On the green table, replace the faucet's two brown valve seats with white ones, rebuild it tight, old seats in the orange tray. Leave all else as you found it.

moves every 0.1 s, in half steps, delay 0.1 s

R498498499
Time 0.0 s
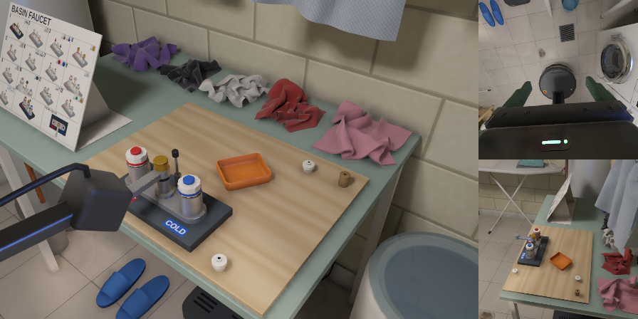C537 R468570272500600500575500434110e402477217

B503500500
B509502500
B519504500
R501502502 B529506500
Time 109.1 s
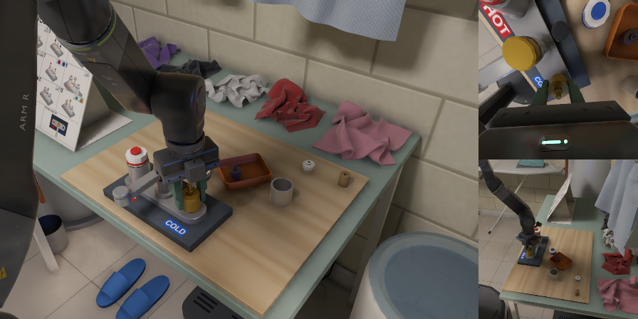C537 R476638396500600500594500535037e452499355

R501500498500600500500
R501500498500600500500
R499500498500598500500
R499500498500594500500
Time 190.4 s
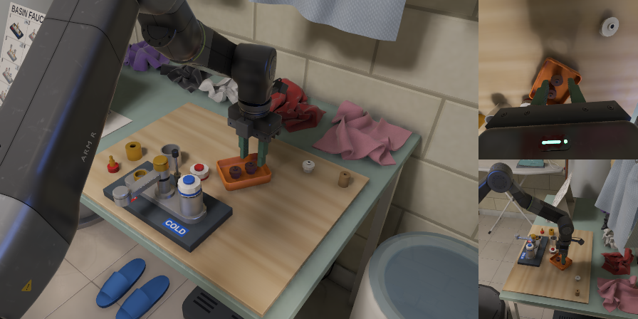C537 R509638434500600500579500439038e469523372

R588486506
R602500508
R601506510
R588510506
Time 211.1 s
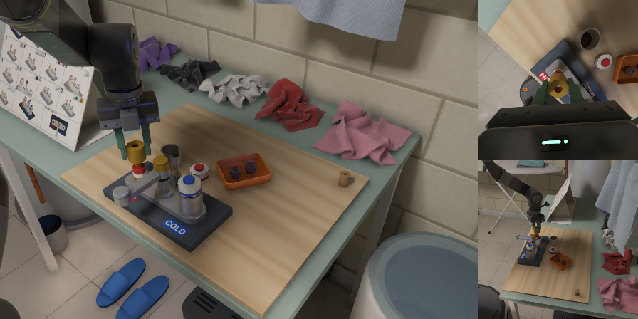C537 R446627418500600500595500531037e434500357

R501522498
R501526498
R501528498
R501526498
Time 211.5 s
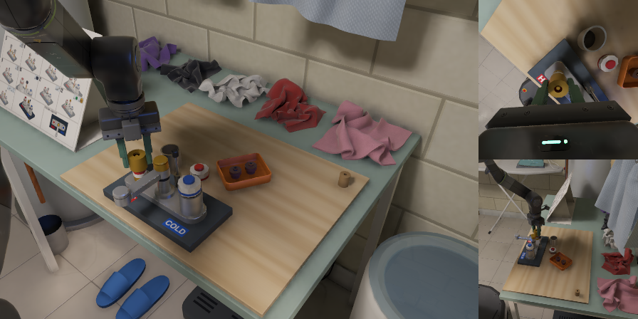C537 R446633418500600500595500531037e434503361

R501520498
R501510498
hold
hold
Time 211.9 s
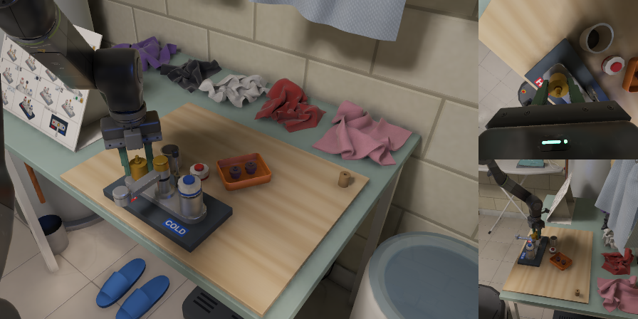C537 R446636418500600500595500531037e433504363

R501500498500544500500
R501500498500590500500
R502500499500604500500
R502500499500604500500
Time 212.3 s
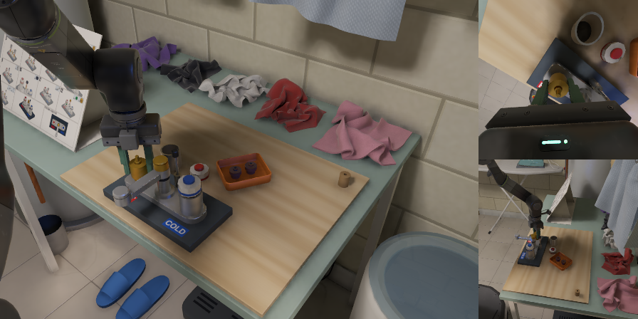C537 R446636418500600500599500488037e433504363

R502500499500606500500
R502500499500606500500
R502500499500606500500
R502500499500606500500
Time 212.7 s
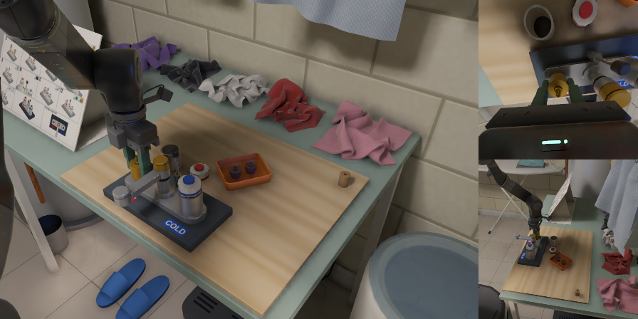C537 R446636418500600500561500421037e433504363

R502500499500606500500
R502500499500606500500
R502500499500606500500
R502500499500606500500
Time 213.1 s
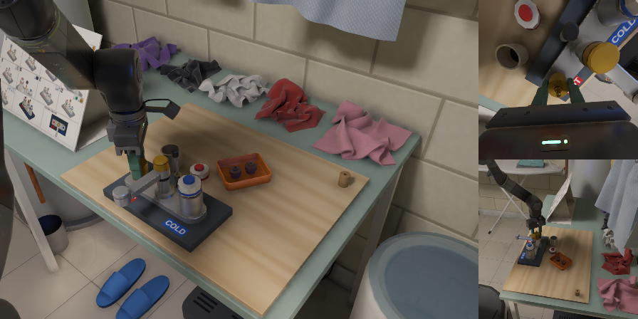C537 R446636418500600500486500401037e433504363

R502500499500604500500
R502500499500604500500
R503500497500606500500
R503500497500600500510
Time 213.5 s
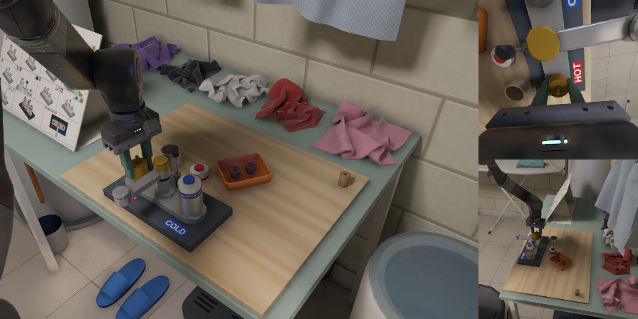C537 R446636418500600500420500441037e433504363

R501500496500562500509
hold
hold
R502498501500492500500
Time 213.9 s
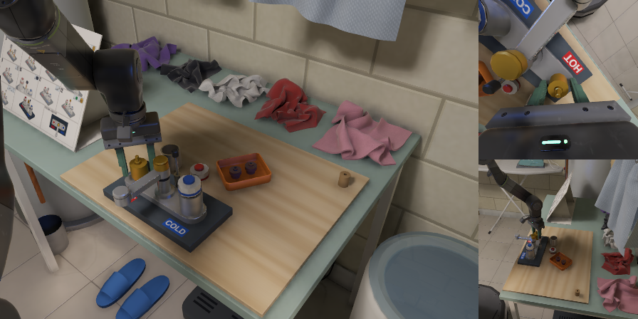C537 R446637418500600500403500474047e433504363

R502498501500454500500
R501500498500414500500
R501500498500396500500
R501498498500392500500
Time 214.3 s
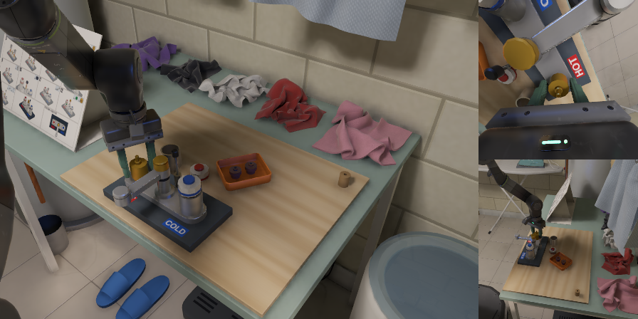C537 R446637418500600500423500436046e433505363

R501498498500390500500
R501500498500390500500
R501500498500392500500
R501498498500392500500
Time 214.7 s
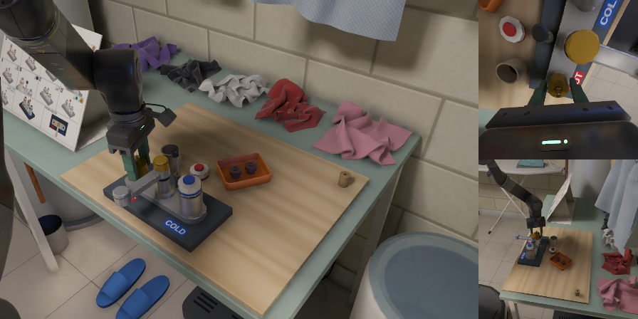C537 R446637418500600500495500400046e433504363

R501498498500392500500
R501500498500392500500
R501500498500390500500
R502498499500390500500
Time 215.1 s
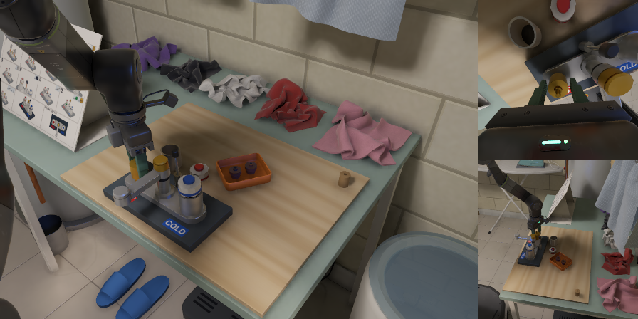C537 R446637418500600500570500428046e433504363

R502498499500392500500
R501498498500392500500
R501500498500392500500
R501500498500392500500
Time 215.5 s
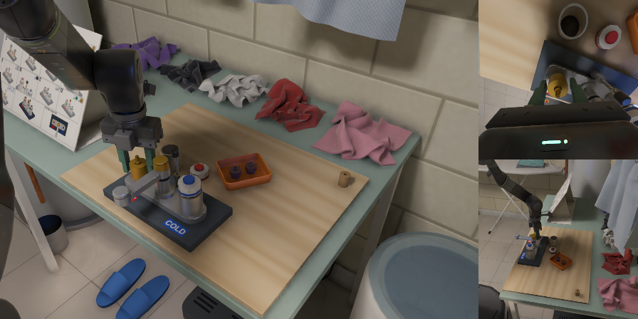C537 R446636418500600500600500502046e433504363

R501498498500390500500
R501498498500390500500
R501498498500392500500
R501500498500392500500
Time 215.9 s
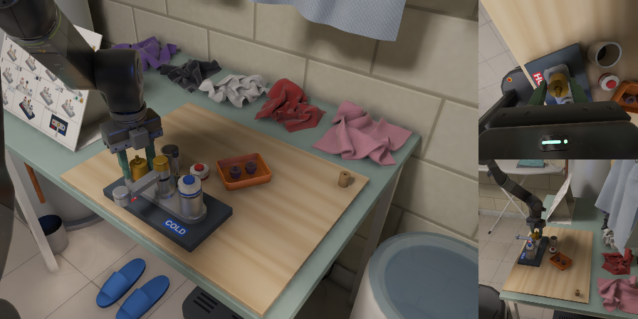C537 R446636418500600500566500575046e433504363

R501500498500392500500
R501498498500392500500
R501498498502390501500
R502498499502390501500
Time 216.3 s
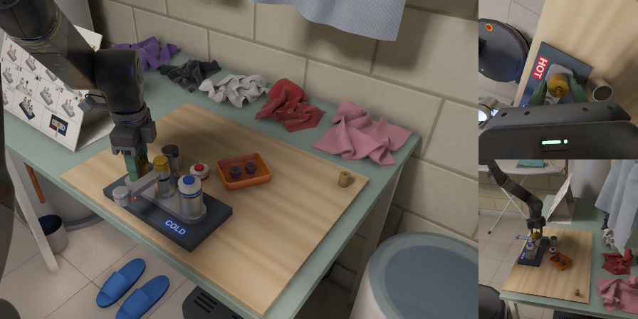C537 R446636418500600500490500600046e433504363

R502500499500392500500
R500500500500392500500
R501500498500392500500
R501498498500398500500
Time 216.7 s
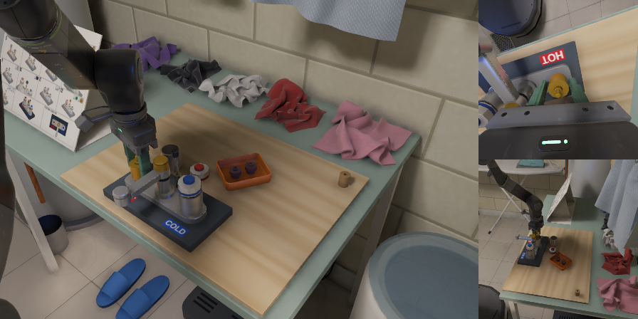C537 R446637418500600499420500561046e433505363

R501498498500436500500
hold
hold
R501498498502500501476
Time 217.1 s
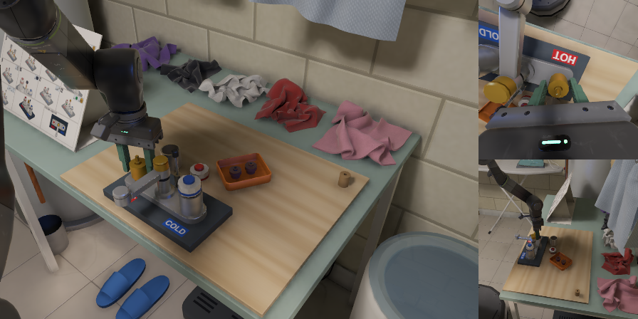C537 R446636418500600499403500526046e433505363

hold
hold
hold
hold
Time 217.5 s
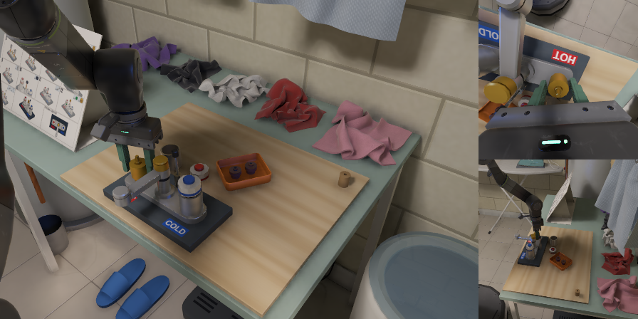C537 R446636418500600500403500526040e433504363

hold
hold
hold
R501500498500546500500
R501500498500592500500
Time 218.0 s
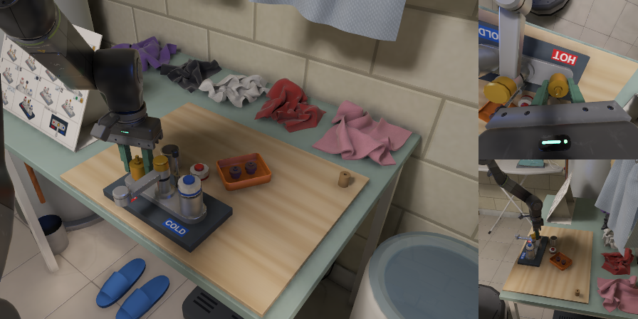C537 R446636418500600500412500548037e433504363

R501500498500608500500
R501500498500608500500
R501500498500608500500
R501500498500608500500
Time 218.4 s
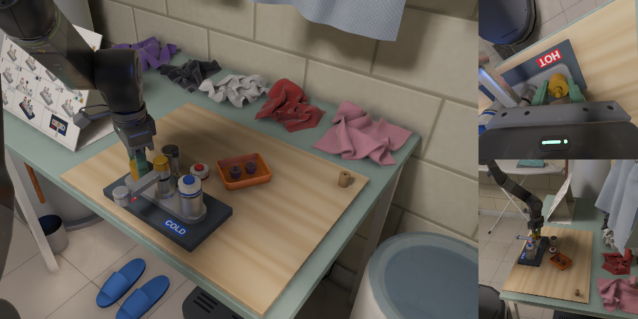C537 R446636418500600500465500594037e433504363

R501500498500610500500
R501500498499610502500
R501500498499608502500
R501500498500608500500
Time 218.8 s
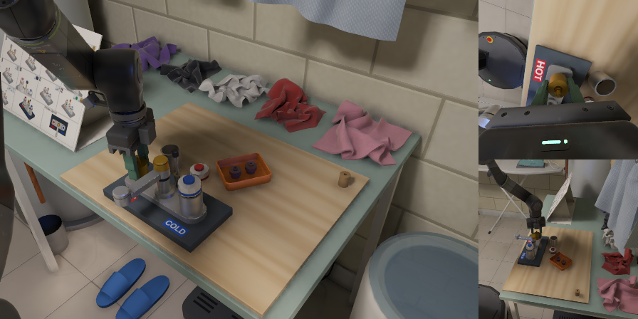C537 R446636418500600500545500589037e433504363

R501500498500610500500
R501500498500610500500
R501500498500608500500
R501500498500608500500
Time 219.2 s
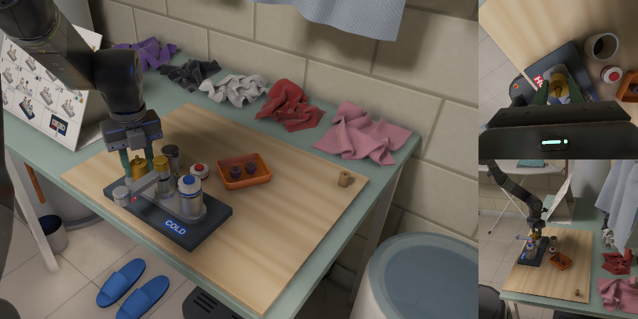C537 R446637418500600500596500528037e433504363

R501500498500608500500
R501500498500608500500
R501500498500610500500
R501500498500610500500
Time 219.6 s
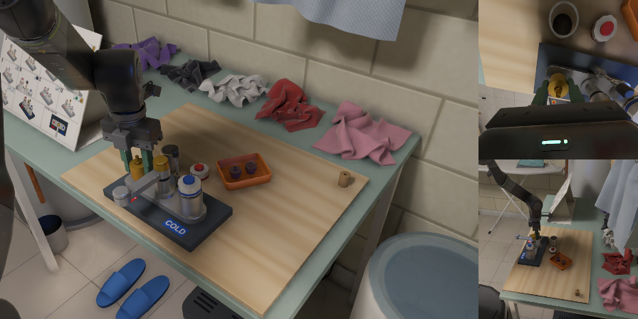C537 R446637418500600500586500448037e433505363

R501500498500608500500
R501500498500608500500
R501500498500610500500
R501500498500610500500
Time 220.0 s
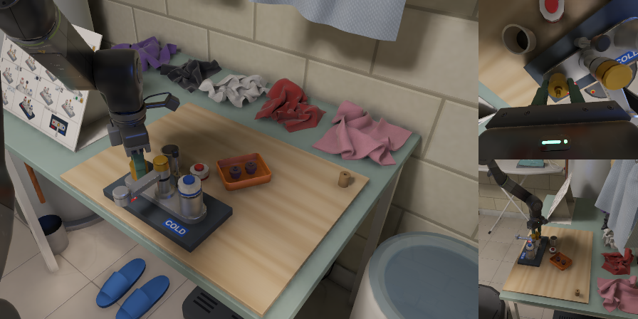C537 R446637418500600500510500401037e433505363

R501500498500608500500
R501500498500608500500
R501500498500608500500
R501500498500610500500
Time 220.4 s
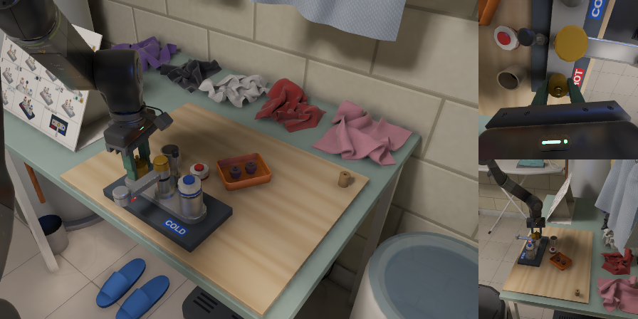C537 R446637418500600500443500418037e433505363

R501500498500610500500
R501500498500600500510
R501500498500562500509
R501500498500522500500
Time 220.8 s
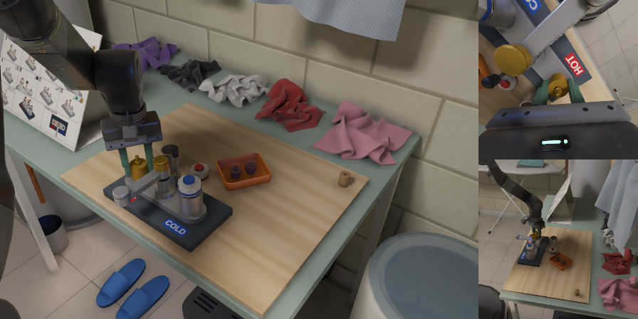C537 R446637418500600500404500472037e433505363

R501500498500504500500
R502500499500492500500
R502498499500454500500
R501498498500414500500
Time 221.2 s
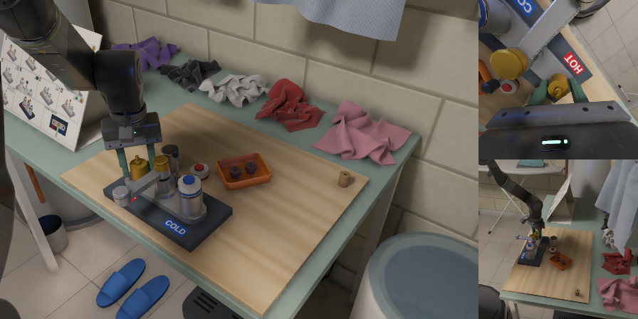C537 R446637418500600500408500460046e433505363

R501498498500394500500
R501498498500392500500
R501500498500392500500
R501500498500392500500
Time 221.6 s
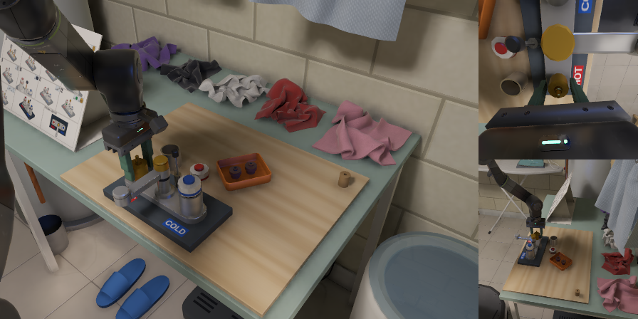C537 R446637418500600500465500406046e433505363

R501498498500390500500
R501498498499390502500
R501500498499392502500
R502500499500392500500
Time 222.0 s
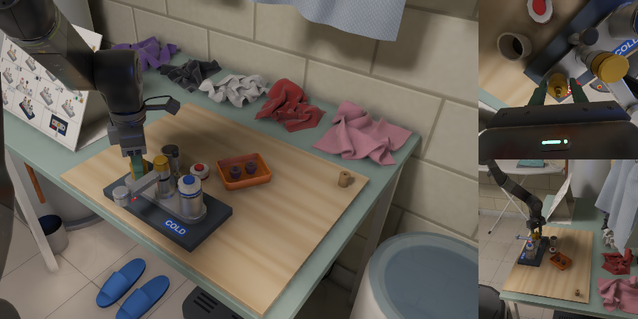C537 R446637418500600500545500411046e433505363

R501498498502392501500
R501498498500392500500
R501498498500392500500
R500500500500390500500
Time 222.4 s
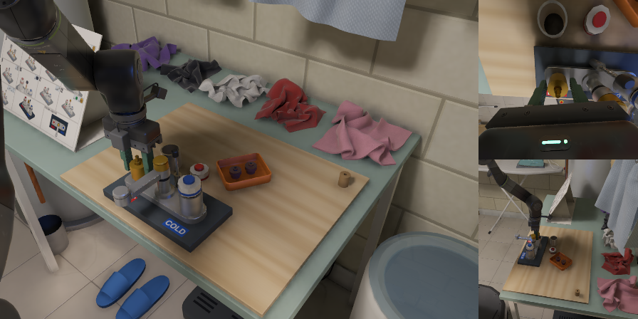C537 R446637418500600500596500472046e433505363

R502500499500390500500
R501498498500392500500
R501498498500392500500
R501498498500392500500
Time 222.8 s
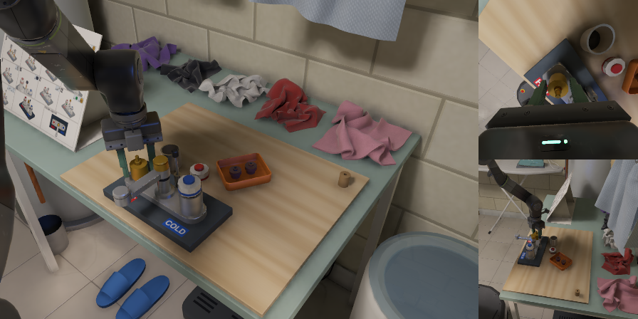C537 R446637418500600500580500560046e433505363

R501500498500392500500
R501500498502390501500
R501500498502390501500
R502498499500392500500
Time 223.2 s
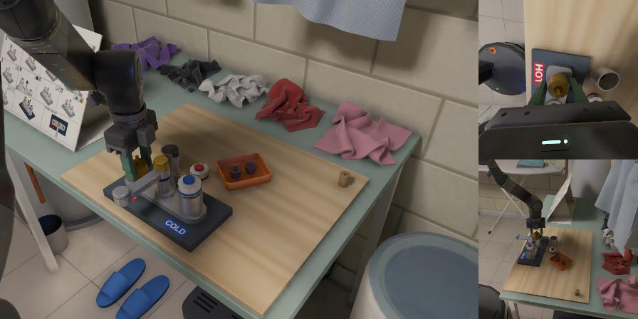C537 R446637418500600500520500598046e433505363

R501498498500392500500
R501498498500392500500
R501498498500392500500
R501500498500390500500
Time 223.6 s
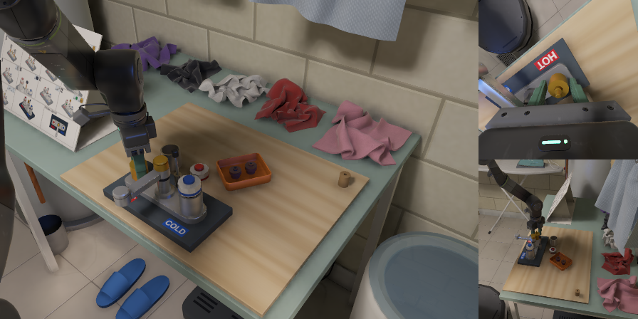C537 R446637418500600500443500582046e433505363

R501500498500390500500
R501498498502400501500
R501498498502438501500
R502500499500478500500
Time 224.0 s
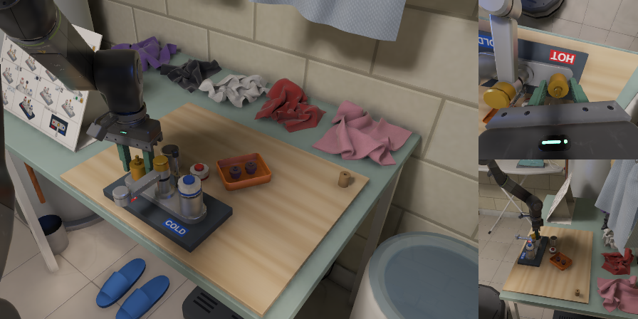C537 R446637418500600500404500527046e433505363

hold
R501498498500500500476
hold
hold
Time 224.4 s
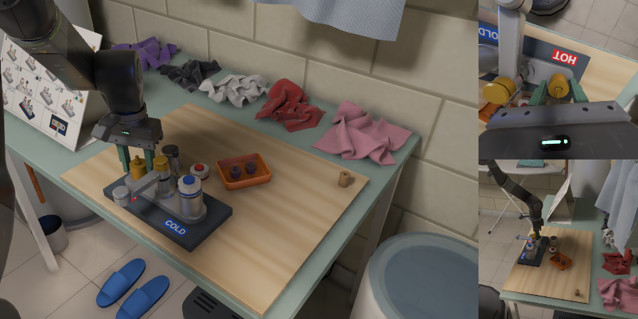C537 R446637418500600500403500526042e433505363

hold
hold
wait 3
R501500498500546500500
R501500498500592500500
